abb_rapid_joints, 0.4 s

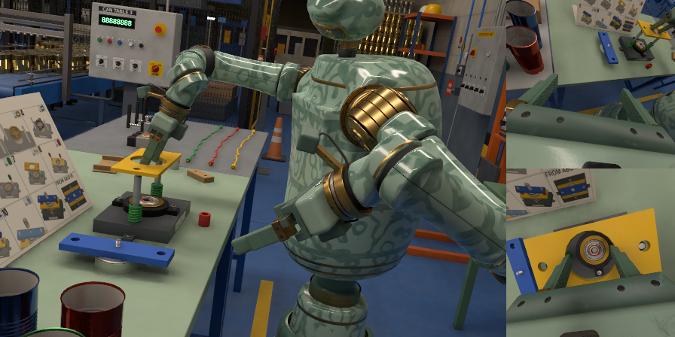R joints 103 24 -95 112 -141 110 68, 475 -75 154, 33 -9 -94, -27 -96 0, 68. L joints -39 49 73 119 -95 99 -68, 310 462 215, 59 -55 -59, -60 -79 14, 110. Torso joints 324. Base. Camera 466 1118 470, -19 -95 -25, -98 16 13
T_ROB_R: MoveAbsJ [103.3,24.0,-95.1,111.6,-141.0,109.6,68.1], vmax, fine, tool0;
T_ROB_R: g_MoveTo 68.2;
T_ROB_L: MoveAbsJ [-39.0,49.1,73.1,118.9,-95.4,99.3,-67.5], vmax, fine, tool0;
T_ROB_L: g_MoveTo 110.0;
Set_torso [323.8];
Set_base [0.0,0.0,0.0];

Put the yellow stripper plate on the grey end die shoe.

T_ROB_R: MoveAbsJ [103.1,24.2,-95.3,111.9,-141.1,109.5,68.3], vmax, fine, tool0;
T_ROB_R: g_MoveTo 89.7;
T_ROB_L: MoveAbsJ [-39.0,49.0,73.2,119.0,-95.4,99.3,-67.6], vmax, fine, tool0;
Set_base [0.1,0.1,0.0];
